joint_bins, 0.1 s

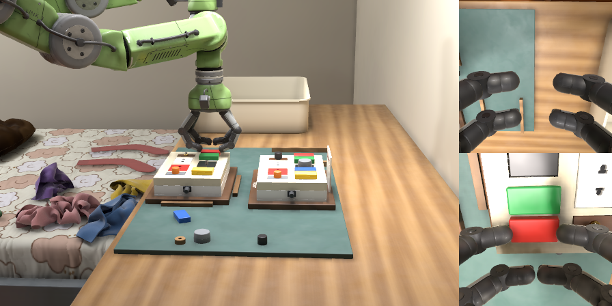R joints -39 30 18 47 141 117 2, 504 145 67, 0 0 -100, -100 4 0, 34, tips 18 -26 132, 18 25 131, -18 9 126, -18 -9 126. L joints 26 -8 89 38 75 -165 -44, 474 386 259, 0 0 -100, 6 100 0, 26, tips 18 21 131, 18 -21 131, -18 -20 130, -18 21 131. Torso joints 770. Base. Camera 610 -1187 430, -5 96 -27, 100 4 -2

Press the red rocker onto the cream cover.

128 128 128 128 128 128 128 39 128 127 128 128 130 129 128 129 129 128 127 129 128 128 128 128 128 128 128 54 128 128 128 128 128 128 128 128 128 128 128 128 128 128 128 128
